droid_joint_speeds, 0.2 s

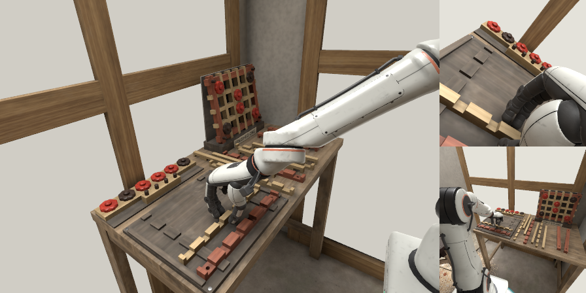R joints -22 1 123 -56 30 61, 594 159 38, 8 -1 -100, 99 -13 8, 26, tips 21 42 176, 34 89 178, 9 90 178, -14 58 87, -31 56 79. Torso joints 342. Base. Camera 286 625 524, 50 -75 -44, -84 -53 -6

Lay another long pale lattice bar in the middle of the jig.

[0.00, 0.00, 0.00, 0.00, 0.00, 0.00, 0.82, 0.000, 0.000, 0.000, 0.000, 0.000, 0.000, 0.000, 0.000, 0.000, 0.000, -0.002, 0.009, 0.003, -0.010, 0.015, 0.000, 0.000, 0.000, 0.00]
